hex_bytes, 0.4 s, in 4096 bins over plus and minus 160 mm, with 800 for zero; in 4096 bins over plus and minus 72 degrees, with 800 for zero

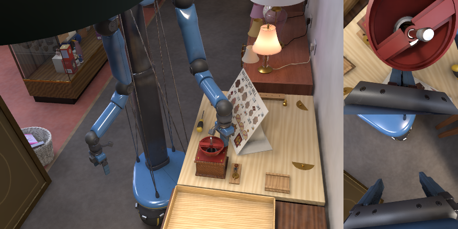R -540 1385 1344, 0 100 0, 71 0 -70, 94. L 140 1191 1265, 0 100 2, -51 -2 86, 8. Base. Camera 2111, -6 61 79, 99 10 0

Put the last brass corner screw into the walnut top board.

8008008008008008000008008007EF800800800CFB800800800
